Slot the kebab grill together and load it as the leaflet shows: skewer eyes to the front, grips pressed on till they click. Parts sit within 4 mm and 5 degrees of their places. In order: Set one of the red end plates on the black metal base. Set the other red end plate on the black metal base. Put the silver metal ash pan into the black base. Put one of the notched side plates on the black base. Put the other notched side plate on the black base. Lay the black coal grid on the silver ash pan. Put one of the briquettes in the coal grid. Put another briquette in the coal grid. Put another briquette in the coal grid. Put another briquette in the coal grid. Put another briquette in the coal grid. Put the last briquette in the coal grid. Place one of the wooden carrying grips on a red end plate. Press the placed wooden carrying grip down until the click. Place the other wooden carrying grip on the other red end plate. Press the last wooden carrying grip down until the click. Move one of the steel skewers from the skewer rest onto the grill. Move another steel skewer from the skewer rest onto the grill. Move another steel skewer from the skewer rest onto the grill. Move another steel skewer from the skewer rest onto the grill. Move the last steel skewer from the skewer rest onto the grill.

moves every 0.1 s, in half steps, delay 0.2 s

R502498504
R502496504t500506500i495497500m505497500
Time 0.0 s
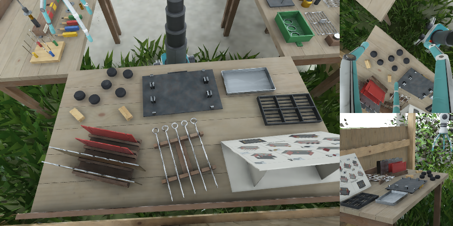C563 R407610402500600500598500521175t500404700i583548700m417548700e362546478

R502494504t500512500i490494500m510494500
Rt500512500i490494500m510494500
R502494501t500511500i491495500m509495500
Rt500511500i490495500m510495500
Rt500511500i491495500m509495500
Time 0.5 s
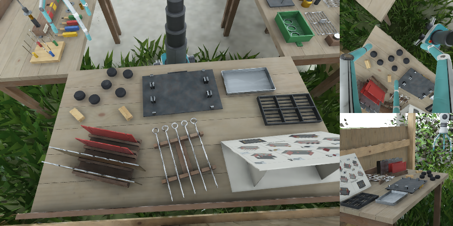C563 R407610402500600500598500521156t500416700i573542700m427542700e362546478

Rt500511500i491495500m509495500
Rt500511500i491494500m509494500
Rt500511500i491494500m509494500
Rt500511500i490494500m510494500
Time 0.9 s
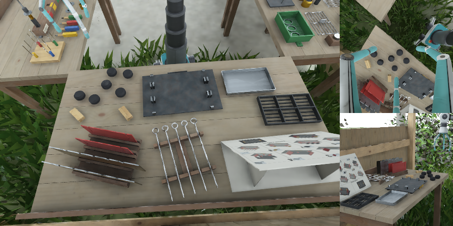C563 R407610402500600500598500521128t500430700i561536700m439536700e362546478

Rt500511500i490495500m510495500
R504494505t500511500i490495500m510495500
Rt500512500i490494500m510494500
Rt500512500i490494500m510494500
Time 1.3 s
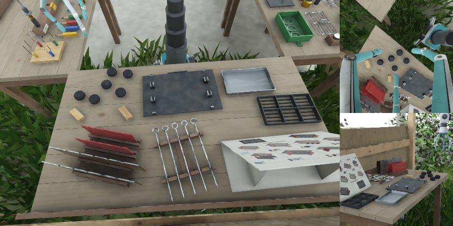C563 R407610402500600500598500521098t500446700i549528700m451528700e362546478

Rt500512500i490494500m510494500
Rt500512500i489494500m511494500
Rt500513500i489494500m511494500
Rt500513500i489494500m511494500
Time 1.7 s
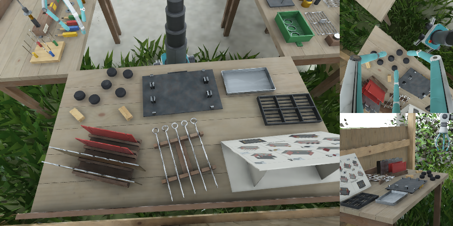C563 R407609402500600500598500521068t500462700i536521700m464521700e362546478

Rt500512500i489493500m511493500
Rt500506500i490494500m510494500
Rt500504500i495497500m505497500
Rt500504499i497498499m503498499 B500498505
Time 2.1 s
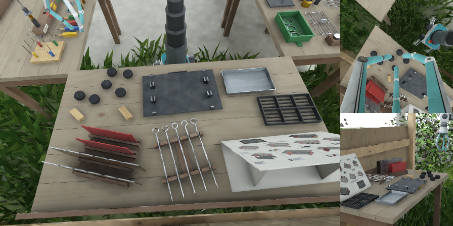C563 R407609402500600500598500521034t500479700i522513700m478513700e362546478

Rt500501500i499499500m501499500 B500496514
B499492525
B499488535
B498484546
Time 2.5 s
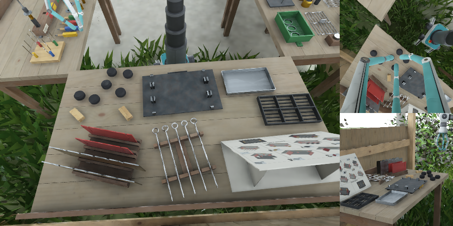C563 R408609401500600500597500523022t500484699i516509699m484509699e362546476

B499482555
B499480564
R503498502 B499477571
B498475576
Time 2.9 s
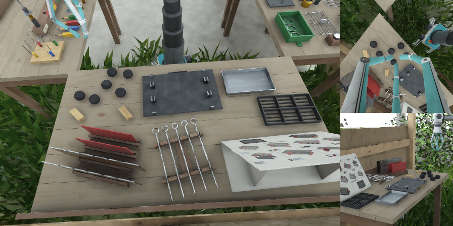C563 R416609389500600500594500535022t500483700i515509700m485509700e360546458

B499474580
B499473583
B499473585
B499473585
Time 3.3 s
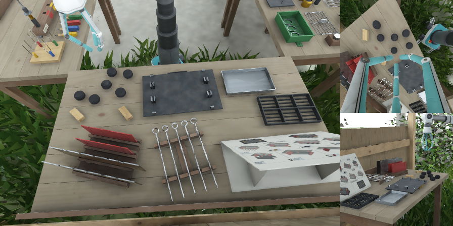C563 R433609371500600500584500554022t500483700i515509700m485509700e364546426

B499473583
B499474579
B499476574
B499478568
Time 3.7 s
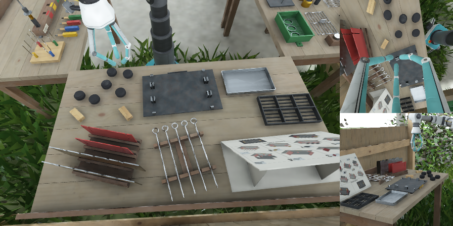C563 R456609355500600500569500572022t500483700i515509700m485509700e377546392

B498480561
B499483553
B499486543
B499490532
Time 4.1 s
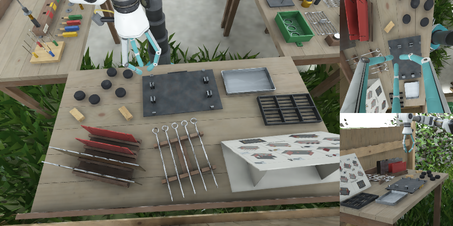C563 R478610346500600500553500585022t500483700i515509700m485509700e392546367

B499493521
B500497510
hold
hold
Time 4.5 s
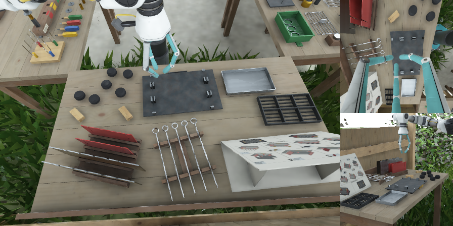C563 R489610344500600500545500589022t500483700i515509700m485509700e402546356

hold
hold
hold
R483504490500498500500
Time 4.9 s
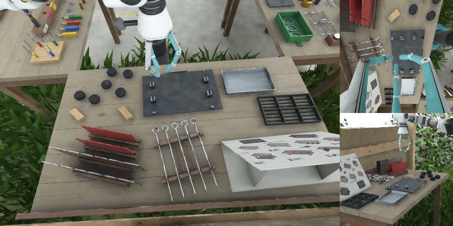C563 R490609344500600500544500590022t500483700i515509700m485509700e403546356

R468510476500496500500
R444520458500492500500
R427526443500490500500
R412532429500488500500
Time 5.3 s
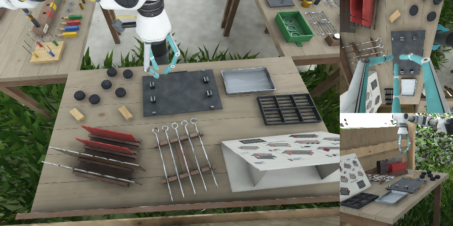C563 R488610342500600500544500590022t500483700i515509700m485509700e401545357

R402536422498486499500
R396538416498486499500e452480546
R395540415498486499500e458490540
R393540414498486499500
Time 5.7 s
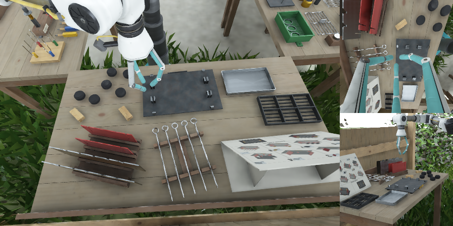C563 R476615332500600501538499592022t500483700i515509700m485509700e393540364

R395540415497484501500
R393540414499484502500
R395538418499484502500
R401536421499486502500
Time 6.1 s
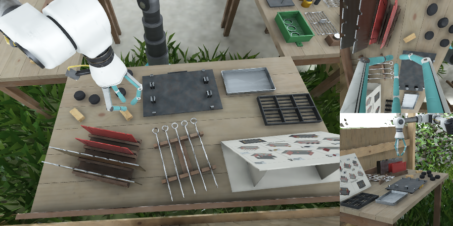C563 R460622318501600500531499595022t500483700i515509700m485509700e387538370

R410534428497488501500e499514497
R427526443497490501500e501518494
R445520456498492499500
R467510474
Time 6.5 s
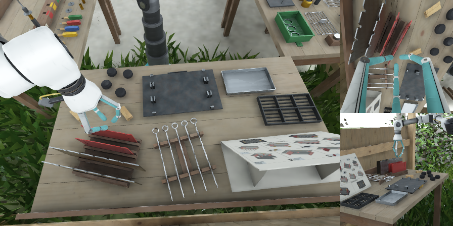C563 R444628305500600501523499597022t500483700i515509700m485509700e386538371

hold
hold
hold
hold
